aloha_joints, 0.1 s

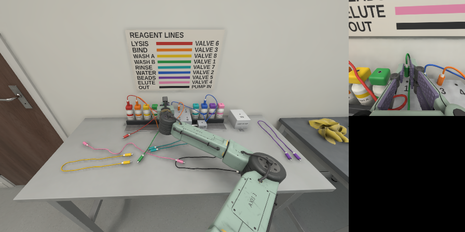R joints 47 82 -88 115 9 -57 -102, 901 134 974, 96 21 -17, 22 -98 -1, 12. Torso joints 618. Base. Head 6 36. Camera 243 9 1364, 81 8 -58, 10 -100 0
[0.821, 1.427, -1.533, 2.005, 0.154, -0.989, -1.785, 0.10, 0.618, 0.000, 0.000, 0.000, 0.100, 0.621]

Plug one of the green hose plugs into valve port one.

[0.822, 1.425, -1.543, 2.008, 0.143, -0.992, -1.789, 0.00, 0.618, 0.000, 0.000, 0.000, 0.099, 0.623]
